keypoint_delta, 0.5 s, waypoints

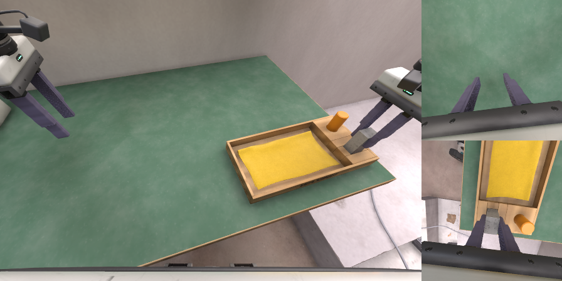R 413 356 290, 0 100 0, -29 0 96, 29. L -352 292 287, 0 100 1, 29 1 -96, 59. Base. Head 0 52. Camera 441, 0 78 62, 100 0 0

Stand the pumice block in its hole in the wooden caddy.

R500513500497500509503500491 L500500500 B500500500
